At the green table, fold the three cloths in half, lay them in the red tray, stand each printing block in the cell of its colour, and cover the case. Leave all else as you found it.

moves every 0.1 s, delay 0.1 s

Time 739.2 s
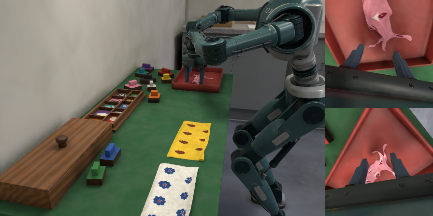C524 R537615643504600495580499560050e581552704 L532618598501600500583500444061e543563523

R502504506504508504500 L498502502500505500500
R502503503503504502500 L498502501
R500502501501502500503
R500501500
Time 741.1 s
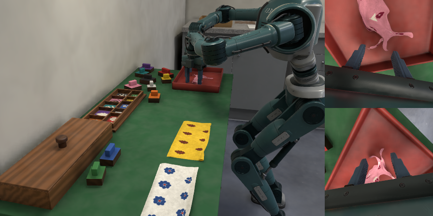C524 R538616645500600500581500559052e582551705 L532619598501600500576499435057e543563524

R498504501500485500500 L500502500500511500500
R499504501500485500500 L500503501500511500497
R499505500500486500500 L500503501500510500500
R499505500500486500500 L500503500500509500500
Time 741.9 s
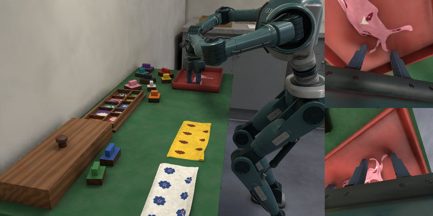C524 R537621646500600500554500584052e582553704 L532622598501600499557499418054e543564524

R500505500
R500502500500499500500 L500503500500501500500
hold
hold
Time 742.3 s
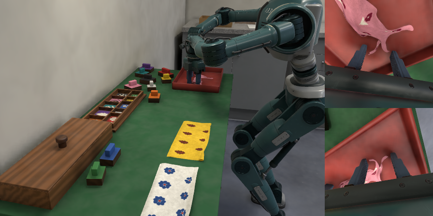C524 R537622646500600500551500586052e582554704 L532622598500600500556500417054e543564524

R499502500499500500503 L501503500500500499497
R499503500499500500495 L502504501500500499495
L503504501
R499504499 L504505501
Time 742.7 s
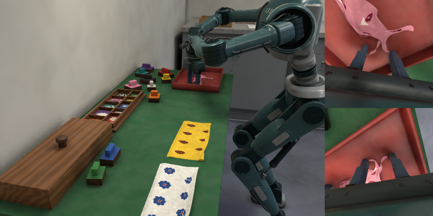C524 R537622646500600500551500586049e582554704 L532622599500600500556500417049e543564524

hold
hold
hold
R499504499499500500494 L503505500500500499494
hold
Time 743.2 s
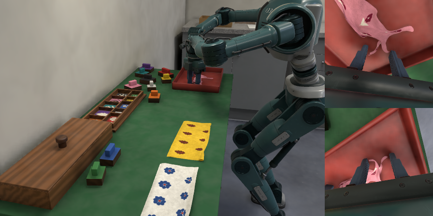C524 R537622646500600501551499586047e581554704 L532623599499600500556500417048e543564525

hold
hold
R500504500499500500494 L502505501500500498494
hold
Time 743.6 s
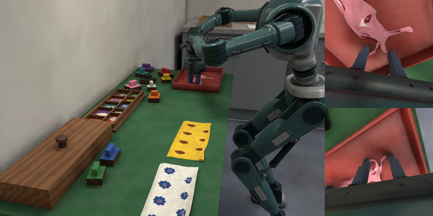C524 R537622646500600501551499586037e581554704 L533623599499600500556500417038e543565524

L501505500
hold
R500504499499500500495 L501505500500500499495
hold
hold
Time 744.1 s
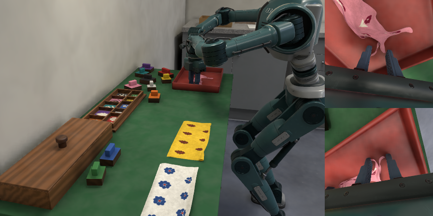C524 R537622646500600500551500586031e582554704 L533623599500600500556500417032e543565524

hold
R499504499499500500494 L501505500500500499494
hold
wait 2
R499504499499500500495 L501505499499500499495
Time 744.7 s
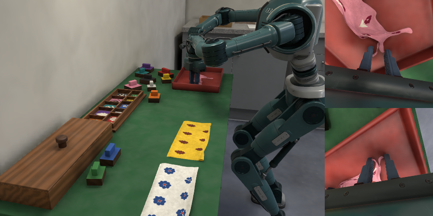C524 R537622646500600500551500586026e581554704 L533623599500600500556500417026e543565524

hold
R500504500 L501505499
L501505499500500499500
R500504500499500500494 L501505499500500499494
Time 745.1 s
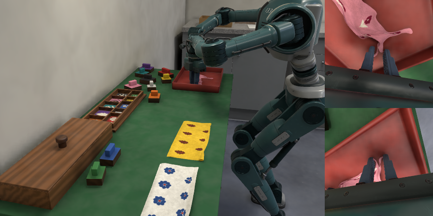C524 R537622646500600500551500586021e581554704 L533623599500600500555500417021e543565525

hold
R499504499
hold
R499504499500500500495 L501505499500500499495
hold
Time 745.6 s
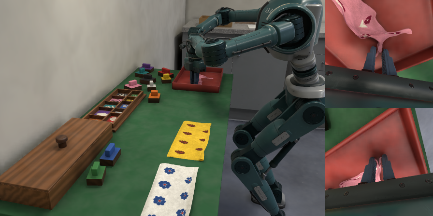C524 R537622646500600500551500586011e582554704 L533623599500600500555500417012e543565525

hold
hold
R499504499499500500497 L500505499499500499497
hold
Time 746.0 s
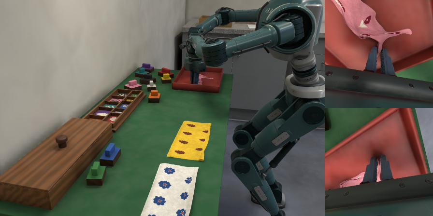C524 R537622646500600500551500586006e581554704 L533622599500600500555500417006e543565524

hold
hold
R500504500500500500495 L500505500500500499495
hold
L501505499
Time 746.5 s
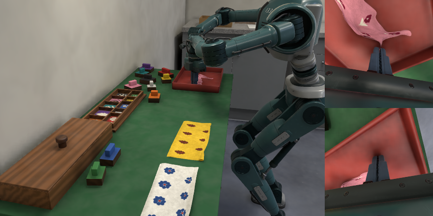C524 R537622646500600500551500586002e582554704 L533623599500600500555500417002e543565525

hold
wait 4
R499502499499501500500 L500504499
R499501500499502500500 L500502499
R499500500499503500500 L499501499
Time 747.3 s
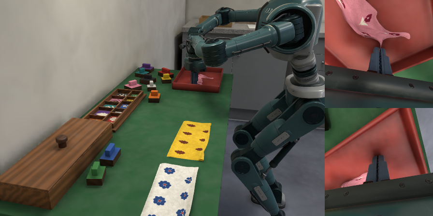C524 R537622646500600500552500586002e582554704 L533623599500600500555500417002e543565525

R499499500500503500500 L499500499
R499498500
L499500500
hold
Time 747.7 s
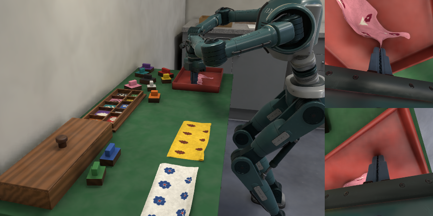C524 R536622646500600500554500584002e582554704 L533622599501600500555499417002e543565525

hold
hold
R500501502500504500500 L498500500500498500500
R500501503500508500500 L496500500500496500500
R499500504500510500500 L494500500500495500500
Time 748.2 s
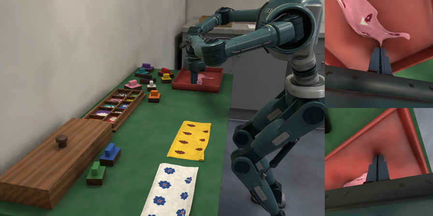C524 R536622646500600500555500584002e582554704 L533622599501600500555499417002e543565525

R499500504500511500500 L493500500500495500500
R499500505500513500500 L493501500500494500500
R499501505500513500500 L493501500500494500500
R499500505500513500500 L493500500500494500500
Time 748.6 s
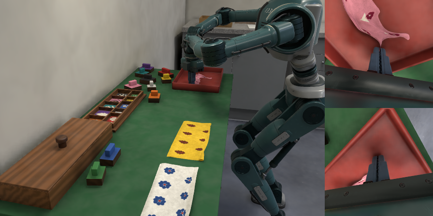C524 R536622648500600500569500573002e583554705 L530622599501600500562499422002e543565525

R499500505500513500500e501497502 L492500501500494500500
R499500505500512500500 L493500501500494500500e498496502
R499500504500512500500 L493500500500495501500e499497500
R498500504500513500500 L492500500500495501500e499497501
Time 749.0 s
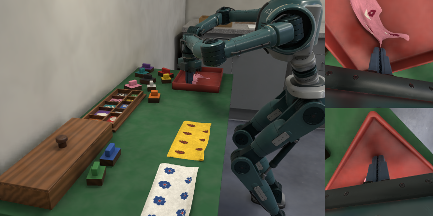C524 R536622650500600500581500559002e583553706 L527622599501600500569499427002e542564526

R499501505500513499500 L493501500500494500500e500501501
R499500505500513499500 L493500500500494500500
R499500505500512500500 L493501500500494500500
R499500504500511500500 L493500500500495500500
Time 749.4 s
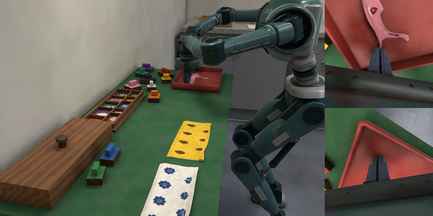C524 R535622652500600500590500543002e584554707 L524622599500600500574500433002e542564526

R499501503500509500500 L494500500500496500500
hold
R500500501
hold
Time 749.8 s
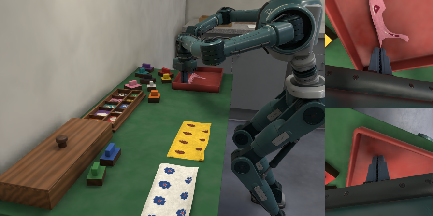C524 R535622653500600499595500531002e584554708 L522622599501600500578500437002e542564527

L500500500499499500500
hold
L500500500500500500500
hold
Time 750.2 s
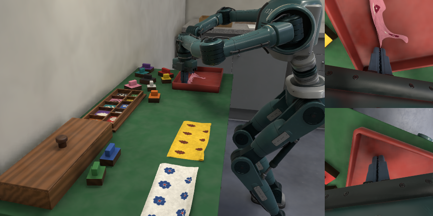C524 R535622653500600500595500531002e584554708 L521622599501600500579499438002e542564527

hold
R500500502500502500500 L499500499500499500500
R500500504500503500500 L499500498500497500500
R501500506500504500500 L498500497500496500500
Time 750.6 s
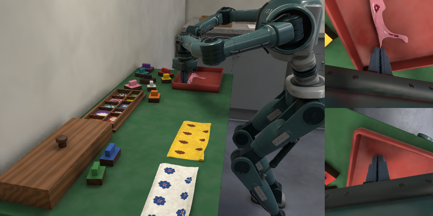C524 R535622653500600499595500530002e585554708 L521622599501600500579500439002e542564527

R501501507501504500500 L498500497499496500500
R501501507501504500500 L498500497499497500500
R501501508501504500500 L498500496499497500500
R501500508501505499500 L497500495499496500500
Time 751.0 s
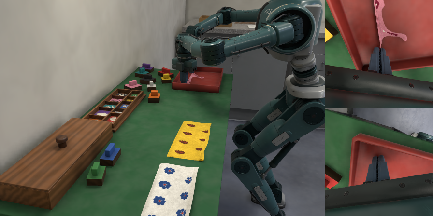C524 R535622655500600499597501525002e586554709 L521622598501600500582500443002e542564526

R501500509501505499500 L497501495499496500500
R501501509501504499500 L497501495499496500500
R501501509501503500500 L497500495499497501500
L497500495
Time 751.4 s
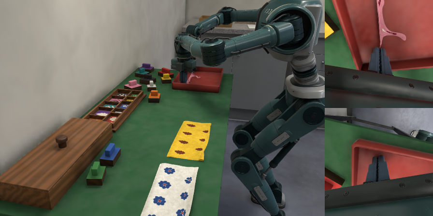C524 R535622657500600499598500520002e587554710 L520622598501600501585500447002e542564526

R501501506
R501501506502501499500 L498501495498499500500
hold
R501501505
